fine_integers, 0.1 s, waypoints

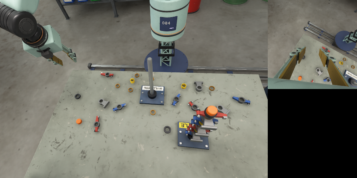R 665 -540 295, -35 -15 -92, -38 93 -1, 67. Camera 1156 -19 837, -51 -19 -84, -14 98 -14
66538,-54032,29524,5282,-27048,1191,6666

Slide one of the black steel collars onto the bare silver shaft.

68279,-55247,24024,7213,-25987,1948,5759
